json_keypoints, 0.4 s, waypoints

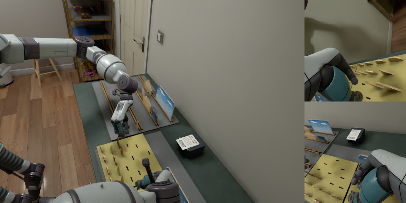R 748 -278 229, -53 39 -75, 82 46 -34, 19, tips 21 38 153, 30 78 154, 6 78 154. L 672 23 156, 28 -31 -91, 48 86 -14, 9, tips 22 -38 153, 24 -79 155, 9 -55 93. Base. Camera 684 -618 881, 13 77 -62, 99 -10 9
{"right": {"points": [811.3, -324.1, 319.9, 731.5, -286.6, 236.0, 764.0, -268.6, 222.5], "thumb": [21.4, 38.1, 153.1], "index": [29.7, 78.1, 154.4], "middle": [6.0, 77.9, 154.3]}, "left": {"points": [638.7, 60.0, 264.8, 678.9, 35.5, 153.5, 664.9, 10.7, 157.7], "thumb": [21.6, -37.6, 153.0], "index": [23.6, -78.7, 154.6], "middle": [8.9, -54.9, 92.8]}, "base": [0.0, 0.0, 0.000]}

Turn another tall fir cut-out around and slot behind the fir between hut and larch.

{"right": {"points": [811.0, -324.4, 319.7, 731.3, -287.0, 235.8, 763.6, -269.1, 222.3], "thumb": [21.5, 38.3, 153.7], "index": [29.7, 77.8, 154.1], "middle": [6.0, 78.3, 155.0]}, "left": {"points": [637.8, 69.6, 263.7, 685.4, 67.0, 152.7, 684.8, 38.5, 156.8], "thumb": [21.5, -37.7, 153.8], "middle": [8.9, -54.9, 92.6]}, "base": [0.0, -0.2, 0.000]}
